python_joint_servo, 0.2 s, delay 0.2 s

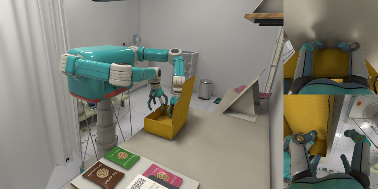R joints 91 19 -82 95 -99 72 131, 391 67 877, 11 17 -98, -82 58 1, 89, tips 0 -51 123, 51 0 123, 0 51 123, -52 0 123. L joints 87 39 -95 88 -87 63 114, 488 116 819, 3 -8 -100, 67 74 -4, 46, tips 0 30 123, 29 0 123, 0 -29 123, -29 0 123. Torso joints 406. Base. Camera 857 -855 1327, -51 79 -34, 84 55 2
right.servo_j([1.588, 0.325, -1.434, 1.663, -1.728, 1.252, 2.295])
right.gripper.move(0.089)
right.move_thumb(0.000, -0.051, 0.123)
right.move_index(0.051, 0.000, 0.123)
right.move_middle(0.000, 0.051, 0.123)
right.move_ring(-0.052, 0.000, 0.123)
left.servo_j([1.523, 0.676, -1.650, 1.544, -1.519, 1.102, 1.993])
left.gripper.move(0.046)
left.move_thumb(0.000, 0.030, 0.123)
left.move_index(0.029, 0.000, 0.123)
left.move_middle(0.000, -0.029, 0.123)
left.move_ring(-0.029, 0.000, 0.123)
torso.move(0.406)
base.move(0.000, 0.000, 0.000)

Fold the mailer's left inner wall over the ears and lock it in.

right.servo_j([1.581, 0.299, -1.451, 1.608, -1.700, 1.274, 2.269])
right.gripper.move(0.088)
right.move_ring(-0.049, 0.000, 0.125)
left.servo_j([1.531, 0.685, -1.640, 1.545, -1.506, 1.111, 1.983])
left.gripper.move(0.051)
left.move_thumb(0.000, 0.032, 0.123)
left.move_index(0.032, 0.000, 0.123)
left.move_middle(0.000, -0.032, 0.123)
left.move_ring(-0.032, 0.000, 0.123)
